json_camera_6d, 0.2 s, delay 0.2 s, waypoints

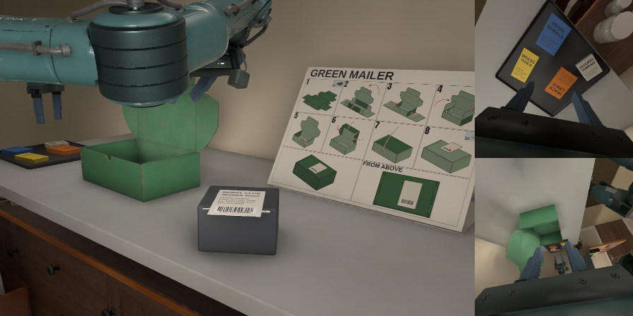R -94 -113 804, -52 57 64, -69 16 -71, 44. L -549 -118 1308, 1 97 22, 20 -22 95, 74. Base. Camera 1159, 0 -97 -23
{"right": {"position": [-0.094, -0.113, 0.804], "rotation": [0.502, 0.808, -0.308, -0.689, 0.159, -0.708], "gripper": 0.044}, "left": {"position": [-0.549, -0.118, 1.308], "rotation": [-0.980, -0.034, 0.198, 0.201, -0.220, 0.955], "gripper": 0.074}, "base": [0.000, 0.000, 0.000]}

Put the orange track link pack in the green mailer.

{"right": {"position": [-0.094, -0.114, 0.804], "rotation": [0.502, 0.808, -0.308, -0.688, 0.158, -0.708], "gripper": 0.044}, "left": {"position": [-0.529, -0.096, 1.333], "rotation": [-0.842, -0.112, 0.528, 0.539, -0.199, 0.818], "gripper": 0.071}, "base": [0.000, 0.000, 0.000]}
